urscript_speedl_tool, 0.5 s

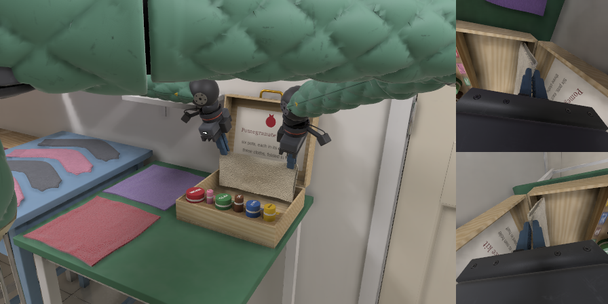R 185 429 1010, 4 93 37, -43 35 -83, 6. L -8 429 1112, 28 93 24, 44 -34 83, 4. Base. Camera 1337, 0 37 93, 100 -1 0

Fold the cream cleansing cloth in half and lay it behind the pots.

speedl(in_tool([0.001, 0.011, 0.006, 0.00, 0.00, 0.00]), a=5) # right
rq_move(238) # right
speedl(in_tool([0.001, -0.011, 0.005, 0.00, 0.00, 0.00]), a=5) # left
rq_move(253) # left
set_base([0.000, 0.000, 0.000])
